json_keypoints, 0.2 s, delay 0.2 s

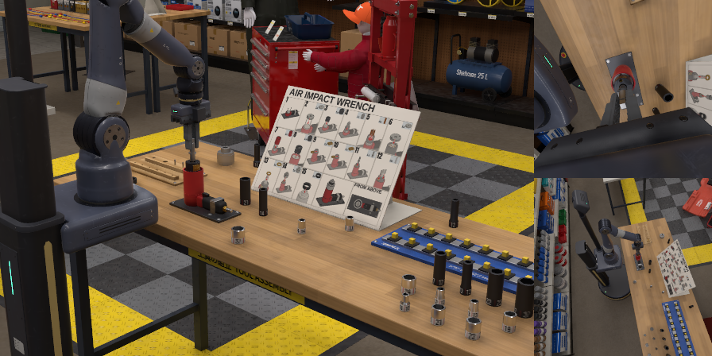R 355 -7 187, 0 0 -100, 100 3 0, 14. Base. Camera -1050 -1661 833, 68 66 -33, 70 -72 0
{"arm": {"points": [354.4, -6.5, 307.2, 337.5, -7.3, 187.2, 371.5, -6.5, 187.2]}, "base": [0.0, 0.0, 0.000]}

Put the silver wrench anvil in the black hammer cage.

{"arm": {"points": [354.0, -6.5, 298.0, 344.1, -7.2, 178.0, 364.1, -6.7, 178.0]}, "base": [0.0, 0.1, 0.000]}
